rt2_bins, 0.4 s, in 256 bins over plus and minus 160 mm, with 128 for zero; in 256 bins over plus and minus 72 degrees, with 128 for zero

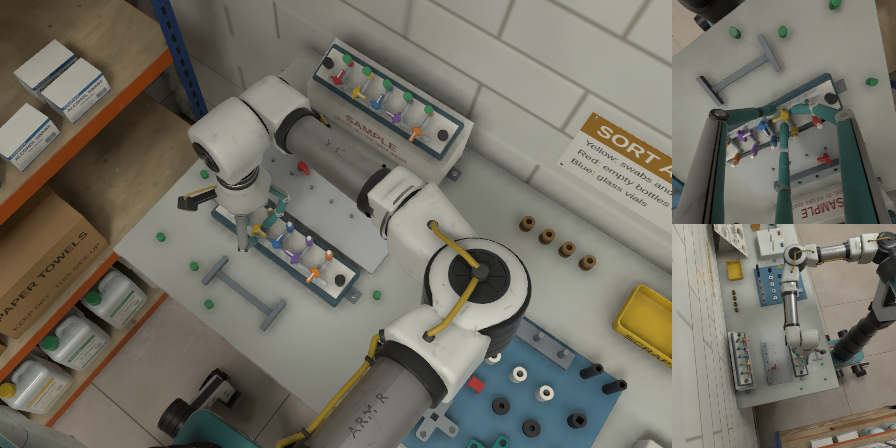R 444 68 60, 0 0 -100, 90 45 0, 26, tips 0 -19 199, 17 10 200, -16 10 199. Base. Camera 191 -249 1006, 32 20 -92, 54 -84 0

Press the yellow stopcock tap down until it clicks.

0 129 127 126 128 128 128 245 128 134 128 122 124 127 133 125 128 128 128 128
